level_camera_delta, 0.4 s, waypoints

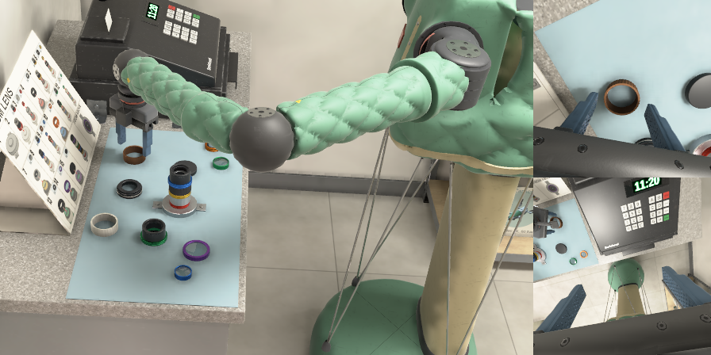R -62 743 1958, 0 100 0, 4 0 100, 110. L -228 1172 1664, 0 100 0, 83 0 -56, 68. Camera 1214, 5 60 80, 100 -8 0

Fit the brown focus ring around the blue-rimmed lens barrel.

R499500500500500500500 L499526501
